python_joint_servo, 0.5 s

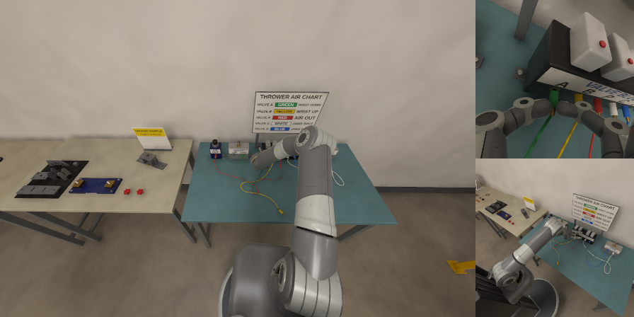R joints 11 68 28 94 61 -54 22, 803 29 56, 71 -27 -65, 9 -88 47, 5, tips 0 -17 160, 30 125 157, 0 12 161, -30 124 157. Torso joints 871. Base. Head 6 49. Camera 16 165 918, 66 7 -75, 10 -99 0
arm.servo_j([0.187, 1.181, 0.486, 1.635, 1.070, -0.946, 0.389])
arm.gripper.move(0.005)
arm.move_thumb(0.000, -0.017, 0.160)
arm.move_index(0.030, 0.125, 0.157)
arm.move_middle(0.000, 0.012, 0.161)
arm.move_ring(-0.030, 0.124, 0.157)
torso.move(0.871)
base.move(0.000, 0.000, 0.000)
head.move(0.102, 0.851)

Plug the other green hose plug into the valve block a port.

arm.servo_j([0.174, 1.201, 0.481, 1.575, 1.081, -0.927, 0.361])
arm.gripper.move(0.000)
arm.move_thumb(0.000, 0.006, 0.144)
arm.move_index(0.030, 0.126, 0.156)
arm.move_middle(0.000, -0.020, 0.138)
arm.move_ring(-0.030, 0.126, 0.156)
head.move(0.100, 0.851)
